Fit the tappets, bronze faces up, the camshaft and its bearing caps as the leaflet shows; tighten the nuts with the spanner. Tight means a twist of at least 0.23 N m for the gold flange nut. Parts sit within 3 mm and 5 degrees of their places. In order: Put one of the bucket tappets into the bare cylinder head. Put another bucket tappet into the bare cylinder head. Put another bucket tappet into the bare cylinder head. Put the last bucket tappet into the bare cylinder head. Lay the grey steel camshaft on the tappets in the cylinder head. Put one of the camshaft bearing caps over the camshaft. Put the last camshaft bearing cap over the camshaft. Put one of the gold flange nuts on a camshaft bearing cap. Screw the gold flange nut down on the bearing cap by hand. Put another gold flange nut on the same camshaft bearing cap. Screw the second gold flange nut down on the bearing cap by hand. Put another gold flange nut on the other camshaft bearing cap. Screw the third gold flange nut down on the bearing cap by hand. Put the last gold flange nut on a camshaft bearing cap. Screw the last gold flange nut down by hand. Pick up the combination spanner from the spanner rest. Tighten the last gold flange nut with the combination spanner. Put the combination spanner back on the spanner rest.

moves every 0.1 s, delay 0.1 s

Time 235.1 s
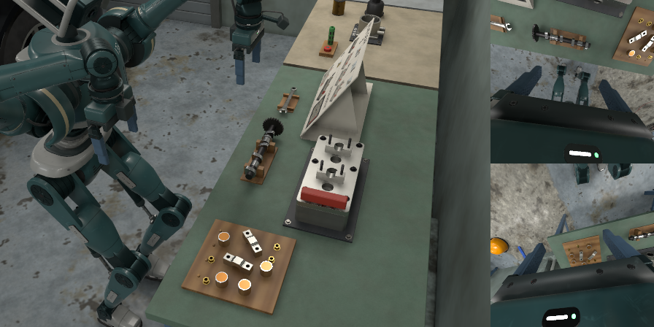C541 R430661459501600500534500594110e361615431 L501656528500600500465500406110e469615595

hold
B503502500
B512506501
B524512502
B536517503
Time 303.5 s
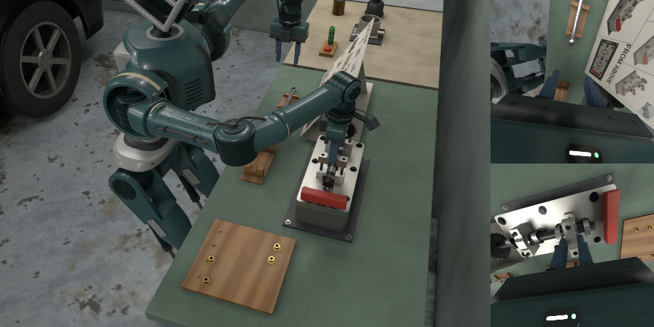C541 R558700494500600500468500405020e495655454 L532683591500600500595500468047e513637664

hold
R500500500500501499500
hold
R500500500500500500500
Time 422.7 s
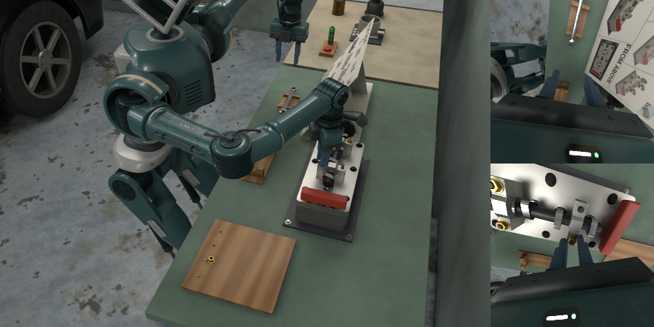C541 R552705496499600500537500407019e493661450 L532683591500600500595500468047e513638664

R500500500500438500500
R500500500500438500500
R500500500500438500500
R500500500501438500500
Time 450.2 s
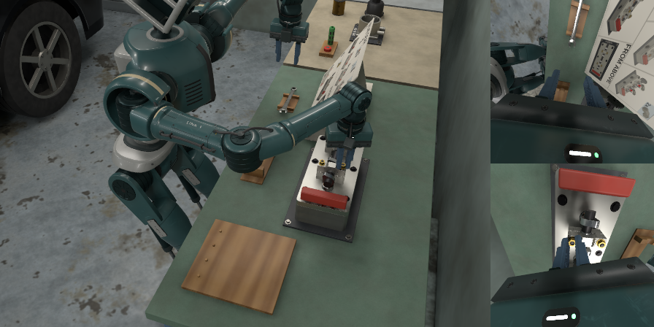C541 R565705491500600499401500515013e499664458 L532683591500600500595500468047e513637664

hold
hold
R500500499500496501500
R500499500500475501500
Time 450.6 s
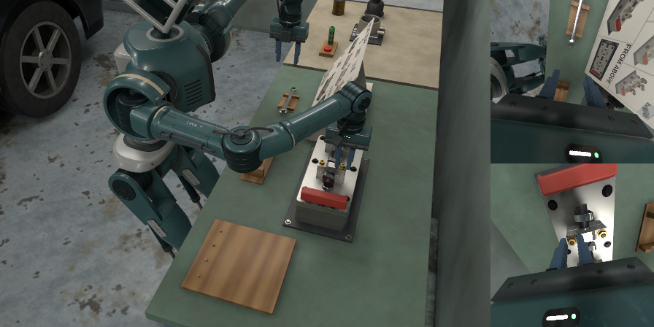C541 R565705492500600500405500531019e499664459 L532683591500600500595500468047e513637664

R500499500500452500500
R500500500500440500500
R500501499500439500500
R500500500501438500500
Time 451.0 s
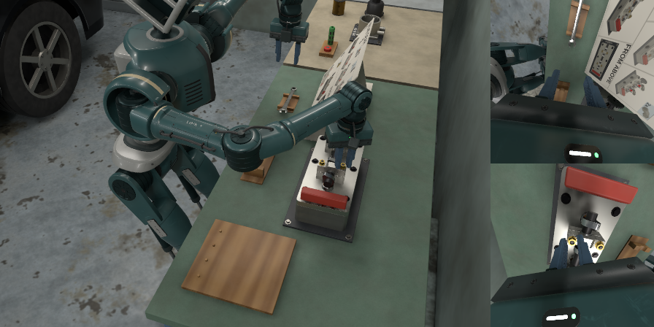C541 R565705491499600499411499455019e499663459 L532683591500600500595500468047e513637664

R500499500501438500500
R500499500500438500500
R500500500500438500500
R500500501500438500500
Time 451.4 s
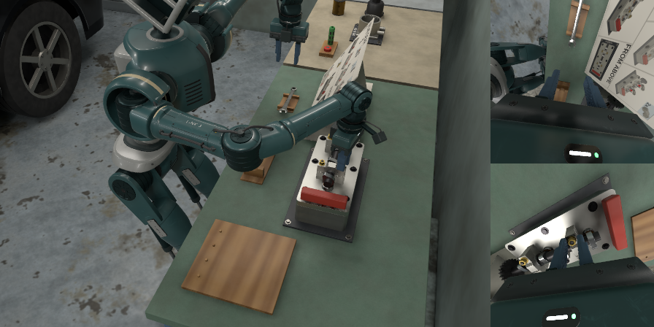C541 R565705491500600499468499405019e499662458 L532683591500600500595500468047e513637664

R500500500500438500500
R500500500500438500500
R500500500500438501500
R500500500500437501500
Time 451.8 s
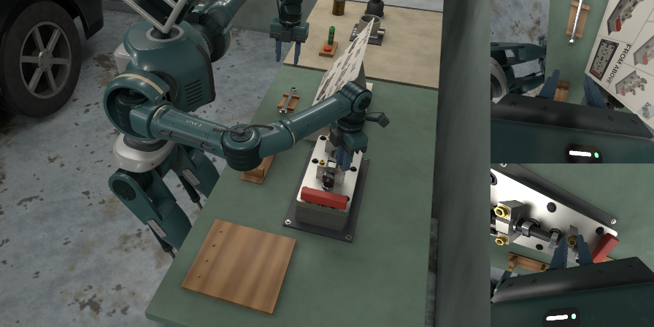C541 R565705491500600499563500422019e499662458 L532683591500600500595500468047e513637664

R500500500501437500500
R500500500501438500500
R500500500500438500500
R500500500500438500500
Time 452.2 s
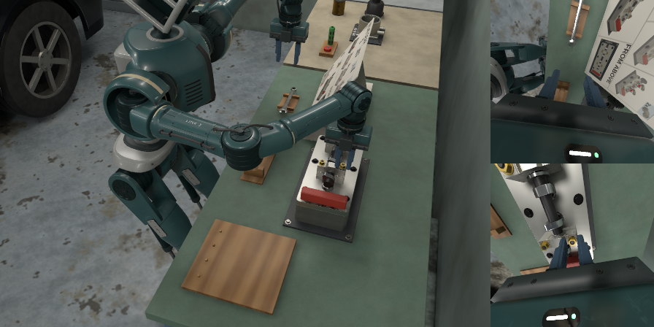C541 R565705491500600500599500489019e499662458 L532683591500600500595500468047e513637664

R500500500500438501500
R500500500500438501500
R500500500501438500500
R500500500501438500500
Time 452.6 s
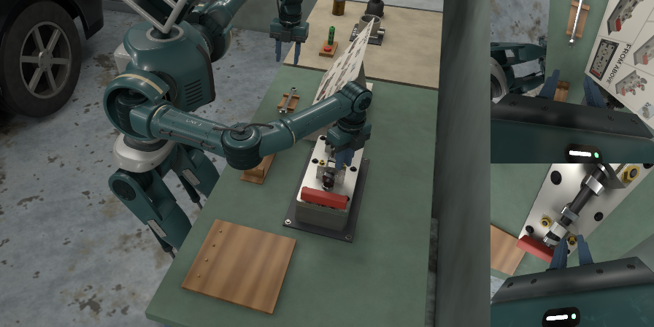C541 R565705491500600500562501578019e499661458 L532683591500600500595500468047e513637664

R500500500500439500500
R500500500500444500500
R500500500500454500481
R500500500500473500500
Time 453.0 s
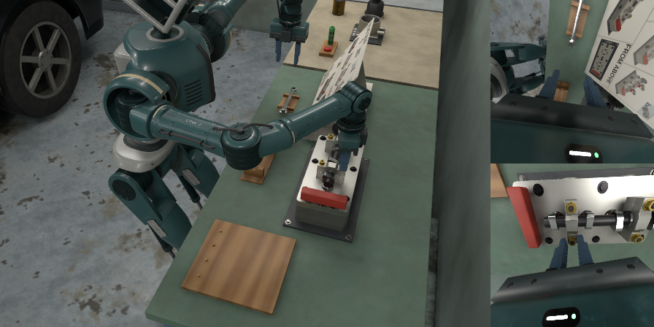C541 R565705491500600500495500600019e499661458 L532683591500600500595500468047e513637664

R500500500500490500500
hold
hold
hold
R500500500500525500500
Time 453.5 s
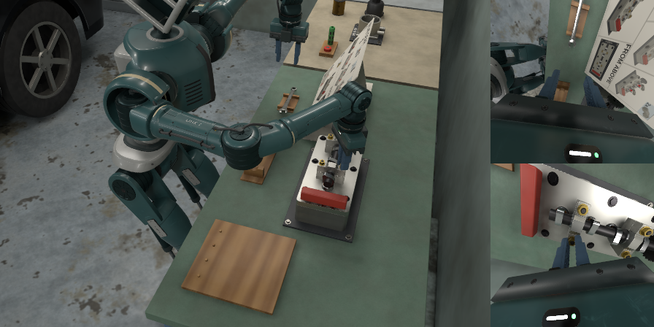C541 R565705491500600500480500598012e499661458 L532683591500600500595500468047e513637664

R500500500499550500500
R500500500499561500500
R500500500500561500500
R500500500500562500500
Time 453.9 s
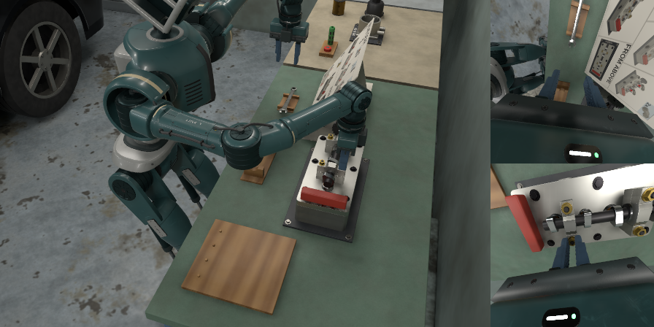C541 R565705492500600499545501589012e499661458 L532683591500600500595500468047e513637664

R500500500500562500500
R500500500500562500500
R500500500499563500500
R500500499499563500500
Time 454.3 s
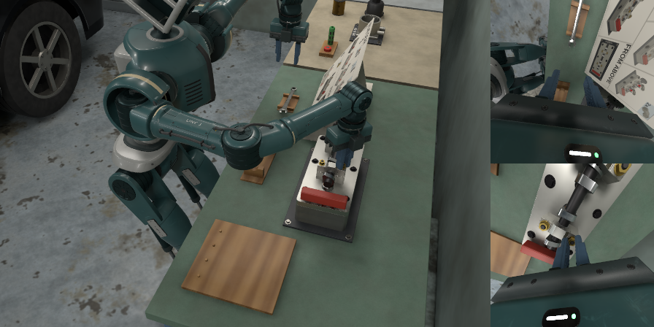C541 R565705492499600500598501521012e499661459 L532683591500600500595500468047e513637664

R500500499499562499500
R500500499500562499500
R499500500500562500500
R499500500500562500500
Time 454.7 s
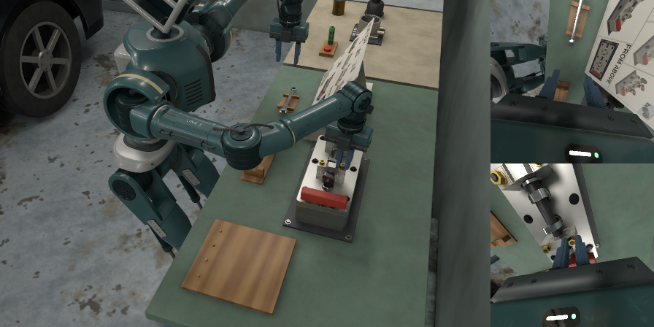C541 R565705492500600500570500428012e499662458 L532683591500600500595500468047e513637664

R499500500499562500500
R499500500499562500500
R499500500500562500500
R499500500500562500500
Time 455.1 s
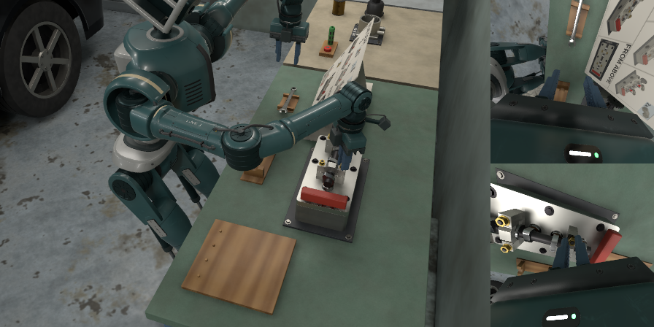C541 R565705491500600500499500400012e499662458 L532683591500600500595500468047e513637664

R499500500500562500500
R499500500500562501500
R499500500500562501500
R499500500499562500500
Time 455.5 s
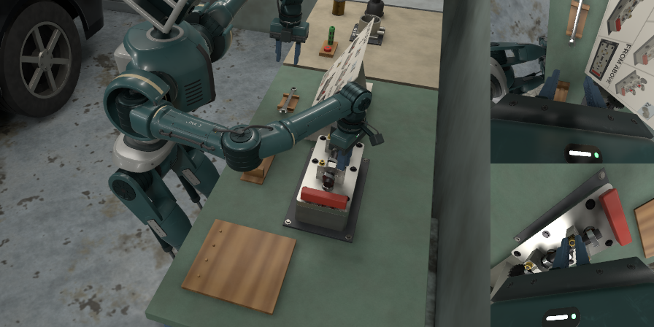C541 R565705491500600500422500438012e499662458 L532683591500600500595500468047e513637664

R499500500499561500500
R499500500500555500500
R500500500500546500510
R500500500500528500507
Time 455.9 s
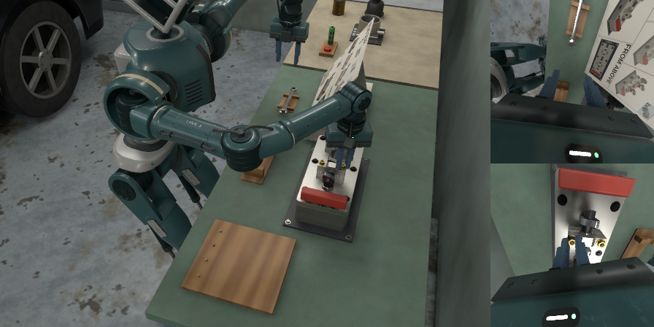C541 R565705491500600499401500515013e499663458 L532683591500600500595500468047e513637664

R500500501
hold
R500500500500496500500
R500500500500475501500
